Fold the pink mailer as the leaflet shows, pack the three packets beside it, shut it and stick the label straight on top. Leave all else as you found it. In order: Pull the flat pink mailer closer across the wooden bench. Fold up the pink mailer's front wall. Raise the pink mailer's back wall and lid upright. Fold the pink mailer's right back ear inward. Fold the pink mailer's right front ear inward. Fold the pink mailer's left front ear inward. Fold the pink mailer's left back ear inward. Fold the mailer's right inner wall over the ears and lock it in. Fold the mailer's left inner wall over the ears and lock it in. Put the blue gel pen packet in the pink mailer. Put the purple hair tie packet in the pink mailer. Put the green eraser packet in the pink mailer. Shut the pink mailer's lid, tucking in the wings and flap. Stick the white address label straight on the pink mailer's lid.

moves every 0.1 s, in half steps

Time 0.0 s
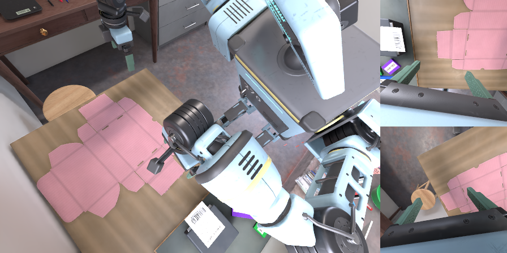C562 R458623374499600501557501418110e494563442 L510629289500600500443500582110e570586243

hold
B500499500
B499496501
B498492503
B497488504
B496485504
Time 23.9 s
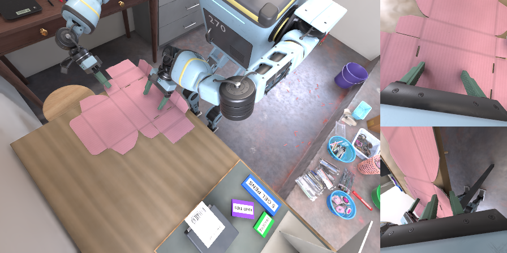C562 R433670377559570460451570552021e435608463 L482671363464586465430500572089e546601324

R519480479514496508488
R512490484509498508500
R505500491505500503492
R501504494
R505502491498498499500
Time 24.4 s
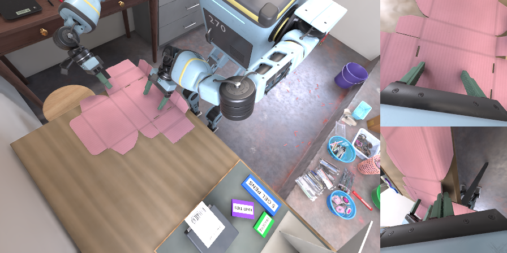C562 R436667374556576466447564556003e435605460 L482671363464586465430500572089e546601324

R504502493495498501500
R506500494485498505500
R509494501463498520500
R513488505443496534500e496502606
R518488508434492538500e504510611
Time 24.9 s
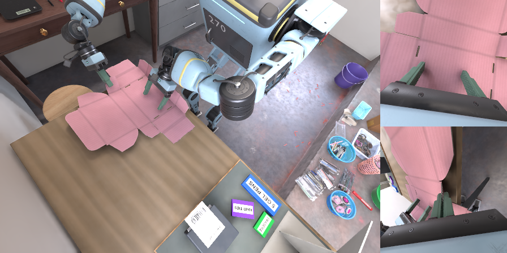C562 R436665375544573449436566539003e434604474 L482671363464586465430500571089e546601324

R519490511431486534500e513524596
R519494511433480531500e522544578
R517496510440476527500 L500516500501502498500
R517498510444474525500
R517500507448468525500
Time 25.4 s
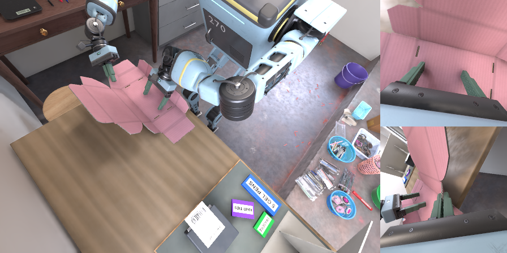C562 R439663379537544418416553491003e440616494 L482671363464586465430500571089e546601324

R517502507449464528500
R515502506449458532500
R516502505448452537500
R516502505450448538500
R517502503453448540500
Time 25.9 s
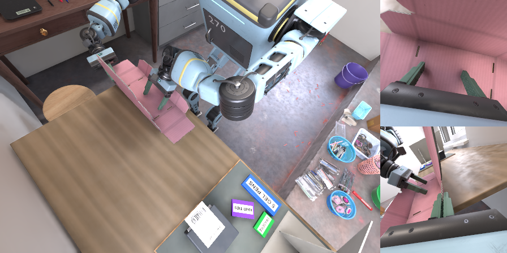C562 R440663382558519421419512443003e445630489 L482671363464586464430500571089e546601324

R518502501458452545500
R520502502459458550500
R521502503461464556500e493492477
R523504504459468562500
R524508507456474567500
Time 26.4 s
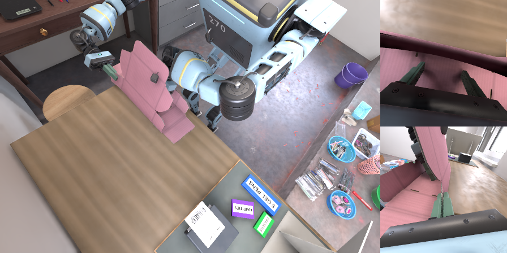C562 R443664385574526438453453425003e444631480 L482671363464586465430500571089e546601324

R524510507458480564500
R521508503472488544500
R514506499486492524500
hold
R512504495497498505500
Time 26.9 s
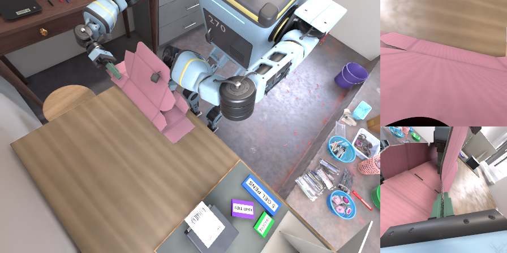C562 R445664386569537438481427435004e445630485 L482671363463586465431500572089e546601324

hold
hold
hold
hold
R506500490516508477500
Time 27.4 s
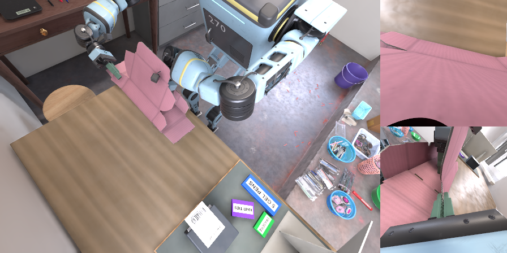C562 R445664386569537438481426435004e445630485 L482671363463586465431500572089e546601324

R502496485534516450500
R497496482539522442500
R498496480539528444500
R498498480542534448500e498494511
R498498480545536450500
